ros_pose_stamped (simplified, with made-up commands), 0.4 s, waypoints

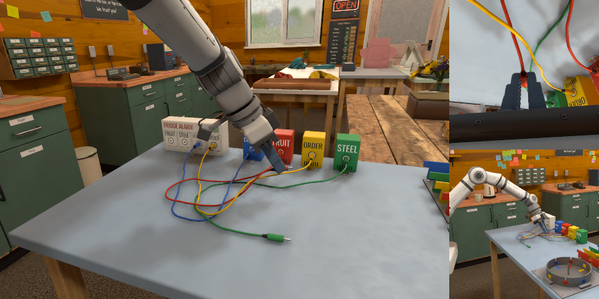R 749 48 71, 37 -35 -86, 70 72 0, 9. Camera 290 -189 312, 72 59 -37, 62 -78 -4
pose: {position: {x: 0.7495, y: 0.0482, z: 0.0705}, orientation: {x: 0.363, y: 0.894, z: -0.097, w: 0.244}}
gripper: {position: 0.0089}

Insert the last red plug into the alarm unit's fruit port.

pose: {position: {x: 0.7252, y: 0.2035, z: 0.0703}, orientation: {x: 0.171, y: 0.949, z: -0.043, w: 0.261}}
gripper: {position: 0.0000}
